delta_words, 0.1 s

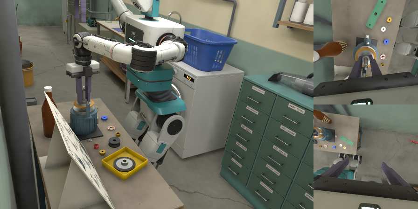R -390 227 1462, 0 100 0, -48 0 88, 128. L -265 503 1038, 0 100 0, 71 -1 70, 27. Base. Camera 1432, 5 43 90, 99 -11 0

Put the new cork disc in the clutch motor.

R right 0 L down 17 tipaway 0 close 27
